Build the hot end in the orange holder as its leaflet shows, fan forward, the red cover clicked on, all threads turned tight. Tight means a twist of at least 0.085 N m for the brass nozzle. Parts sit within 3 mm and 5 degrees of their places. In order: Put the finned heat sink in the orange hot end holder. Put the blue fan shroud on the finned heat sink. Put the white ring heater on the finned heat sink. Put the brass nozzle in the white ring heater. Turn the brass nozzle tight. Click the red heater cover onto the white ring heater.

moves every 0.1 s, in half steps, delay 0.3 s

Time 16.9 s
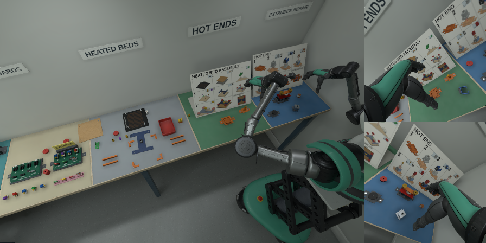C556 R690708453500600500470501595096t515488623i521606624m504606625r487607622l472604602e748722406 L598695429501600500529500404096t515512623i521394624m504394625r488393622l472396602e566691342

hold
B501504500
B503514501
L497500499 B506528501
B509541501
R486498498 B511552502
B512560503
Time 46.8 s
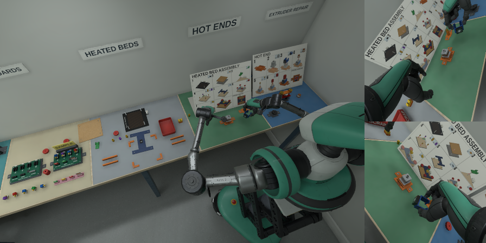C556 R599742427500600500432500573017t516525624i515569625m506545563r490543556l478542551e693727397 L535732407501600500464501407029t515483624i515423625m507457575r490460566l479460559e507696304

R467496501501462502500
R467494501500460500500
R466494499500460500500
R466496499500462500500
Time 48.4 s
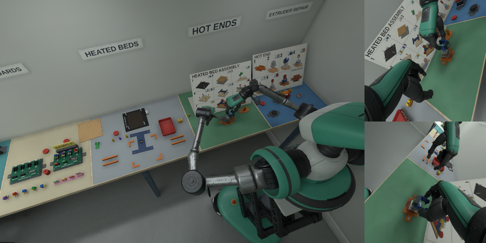C556 R571741428500600500404500472017t516525624i515569625m506545563r490543556l478542551e666714405 L535732407501600500464501407029t515483624i515423625m507457575r490460566l479460559e507696304

hold
R500502500
hold
hold
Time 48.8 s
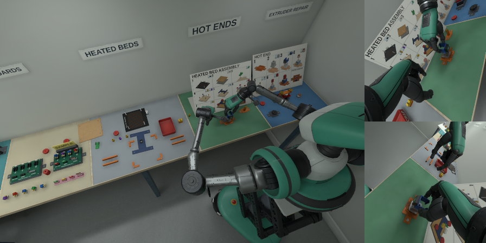C556 R570743428499600500405499469017t516525624i515569625m506545563r490543556l478542551e665714404 L535732407501600500464501407029t515483624i515423625m507457575r490460566l479460559e507696304

R501506502496500497500
R502512504494502496500
R501514502495502498500
R501514502496502500500
R500512500
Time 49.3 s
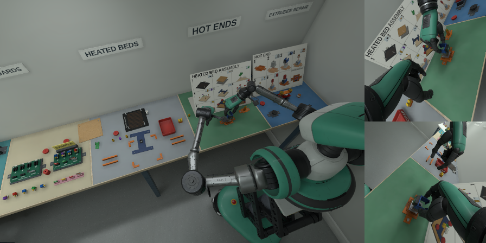C556 R570744428501600498405500469017t516525624i515569625m506545563r490543556l478542551e665714404 L535732407501600500464501407029t515483624i515423625m507457575r490460566l479460559e507696304

R500508500
R500508500
R500508500
hold
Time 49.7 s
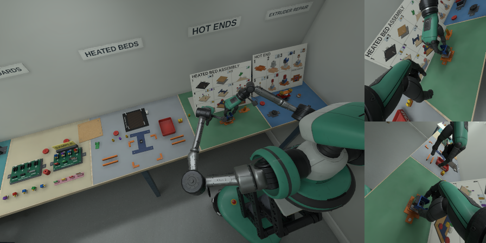C556 R570747428501600496404500470017t516525624i515569625m506545563r490543556l478542551e665715404 L535732407501600500464501407029t515483624i515423625m507457575r490460566l479460559e507696304

hold
hold
R500506500
R500514500
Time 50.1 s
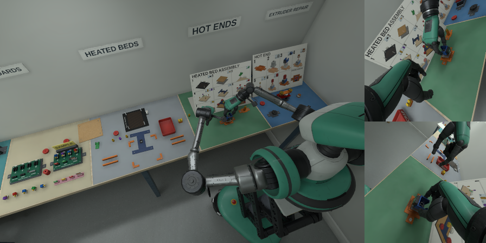C556 R570749428501600496404500470017t516525624i515569625m506545563r490543556l478542551e665716403 L535732407501600500464501407029t515483624i515423625m507457575r490460566l479460559e507696304

R502522499
R502524499
R500520500
R500514500t501512497i501488497
Rt500504499i500496499
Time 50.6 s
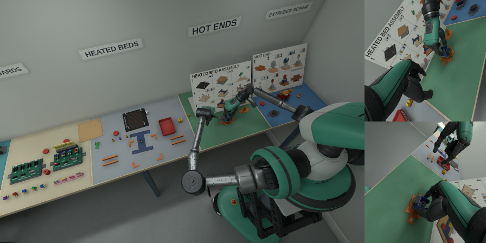C556 R570751428501600496404499470017t516525624i515569625m506545563r490543556l478542551e665717403 L535732407501600500464501407029t515483624i515423625m507457575r490460566l479460559e507696304

Rt500499500i500501500
Rt500499500
Rt500498500i500502500
R500500500t500498500i500502500
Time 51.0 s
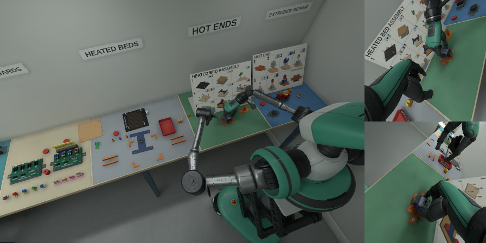C556 R570754428501600496404500470019t515524624i515571625m506545563r490543556l478542551e665718402 L535732407501600500464501407029t515483624i515423625m507457575r490460566l479460559e507696304

Rt500496500i500504500
Rt500496500i500502500m500499502r500499502l500499501
Rm500499506r500498504l501498503
Rm500498507r500497505l501498505
R500498500i500501500m500499507r500499506
R500490500m500500505
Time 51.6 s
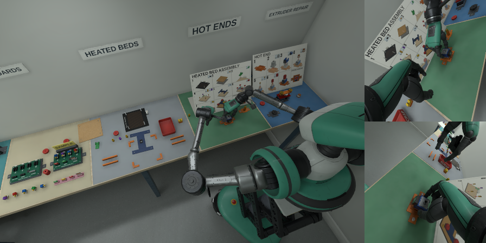C556 R570755428501600496404500470025t515519624i515575625m506544564r490542557l478541552e665718402 L535732407501600500464501407029t515483624i515423625m507457575r490460566l479460559e507696304

R500480500t500499500i500502500m500501504r500500504l500500502
R504468500500502500500i500501500r500500502
R512458501500504500500t500499500r500500502l500500502
R529456503499510498500r500500502e532490515
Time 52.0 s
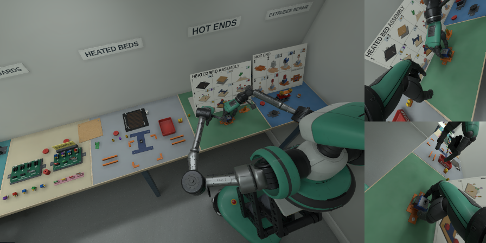C556 R570753428501600496404500470026t515519624i515575625m506543572r490541563l479539556e665717402 L535732407501600500464501407029t515483624i515423625m507457575r490460566l479460559e507696304

R547462505501518497500l500500502
R569478508502528499500
R585490508500534500500
R597496509499538498500
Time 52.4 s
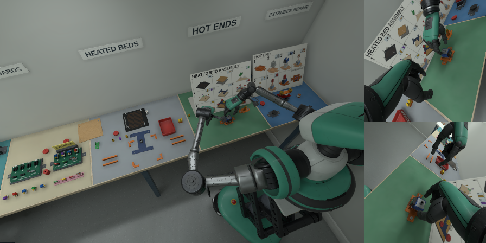C556 R574745429501600496403500475027t515518624i515576625m506544574r490540566l478539558e671716405 L535732407501600500464501407029t515483624i515423625m507457575r490460566l479460559e507696304

R599498510499538498500l501500500
R600500512499540498500
R598502513499540498500
R598500513501540497500
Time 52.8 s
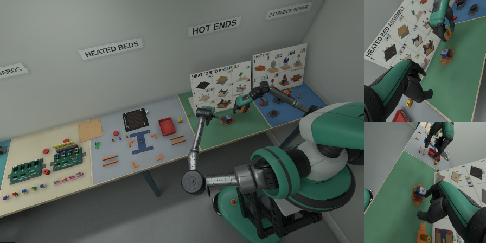C556 R589743430501600496400501496027t515518624i515576625m506544574r490540566l478539559e685719404 L535732407501600500464501407029t515483624i515423625m507457575r490460566l479460559e507696304

R599500510502538499500
R599500510502538499500
R599500510499540498500
R598500513499540498500
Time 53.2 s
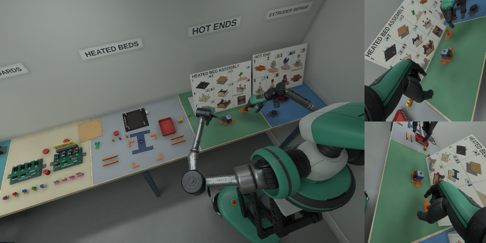C556 R612743433501600497404501528027t515518624i515576625m506544574r490540566l479539559e710721397 L535732407501600500464501407029t515483624i515423625m507457575r490460566l479460559e507696304

R600500512499540498500
R600500512501540497500
R599500510501540497500
R599500510502538499500
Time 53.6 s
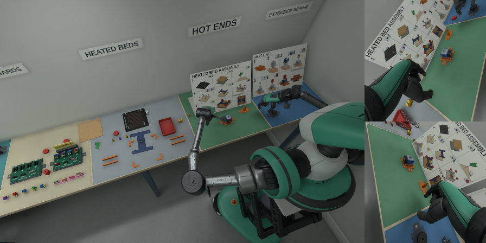C556 R632743435500600497416501554027t515518624i515576625m506544574r490540566l479539559e728716388 L535732407501600500464501407029t515483624i515423625m507457575r490460566l479460559e507696304

R600502512500538500500
R600502512500540500500
R598500511499540498500
R595498510501538497500e527312473
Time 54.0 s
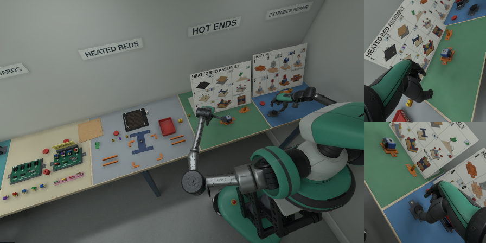C556 R653743438500600499434501575027t515518624i515576625m506544574r490540566l479539559e744702377 L535732407501600500464501407029t515483624i515423625m507457575r490460566l479460559e507696304

R598498511501538497500e506326472
R603498513500540500500
R601498514500540500500
R593500524500540500500
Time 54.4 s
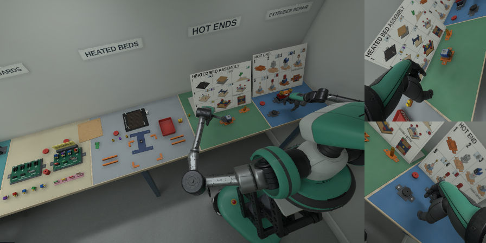C556 R670743440500600499454501589027t515518624i515576625m506544574r490540566l479539559e750677372 L535732407501600500464501407029t515483624i515423625m507457575r490460566l479460559e507696304

R583502539500538500500
R569502561499534498500
R555502582501530497500
R541502598501528497500
